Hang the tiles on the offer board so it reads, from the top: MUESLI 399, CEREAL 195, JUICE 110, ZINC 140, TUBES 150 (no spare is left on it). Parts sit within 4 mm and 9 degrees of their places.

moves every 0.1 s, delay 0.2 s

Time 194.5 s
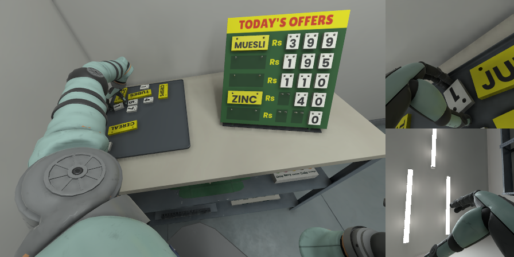C549 R558541255474412539573456448081t513490603i518589604m503590605e560626190 L394615397499600500589501545054t513495605i518428606m504428605e427549337 E539542

L500496498t500496500i500504500m500505500
L500493498i500504500m500505500
L501489498t500501500i500505500m499500500
L503486498t500499500i500501500m500501500
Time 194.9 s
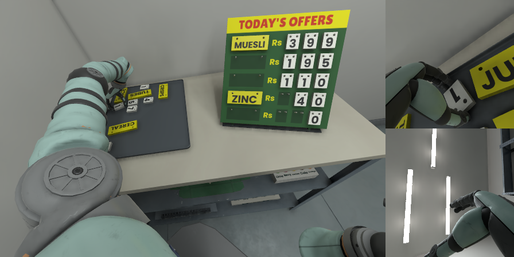C549 R558541255474412539573456448081t513490603i518589604m503590605e560626190 L394615397499600500589501545046t513491605i518432606m504433606e427549337 E539542

L511485496501498498500t500491499i500505499m500503499
L521484494502496497500t501482498i500508498m500506498
L532483492503495496500t501479497i499512498m500507498
L541483489504493495500
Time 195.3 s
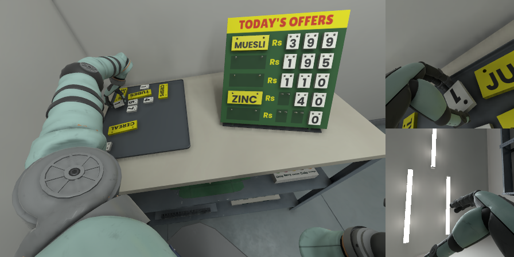C549 R558541255474412539573456448081t513490603i518589604m503590605e560626190 L396610397500600500589500546045t513492605i518434606m504434606e425544336 E539542

L550483485504492494500t501479497i499513498m500508499
L556483482505491494500
L558484480505491494500
L559484479505491493500
